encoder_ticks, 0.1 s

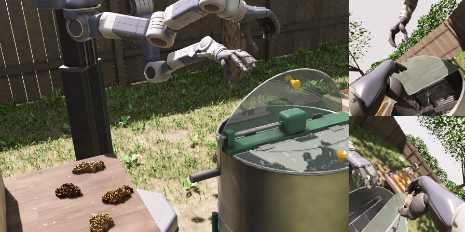R joints 5 91 49 34 6 -100 -81, 701 -223 1212, 31 25 -92, 37 85 36, 47, tips 15 16 124, 21 77 125, 4 78 125, -13 78 122, -28 80 109. L joints -35 30 19 84 36 -39 -42, 611 -102 1055, 54 -49 -68, -51 45 -73, 96, tips 15 12 123, 21 -102 125, 4 -106 125, -13 -107 122, -28 -104 102. Torso joints 629. Camera 919 -1381 1488, -37 84 -40, 92 38 -6
2101,3080,2604,2439,2117,910,1121,47,15,16,124,21,77,125,4,78,125,-13,78,122,-28,80,109,1645,2390,2266,3009,2455,1604,1573,96,15,12,123,21,-102,125,4,-106,125,-13,-107,122,-28,-104,102,629

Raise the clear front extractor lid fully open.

done
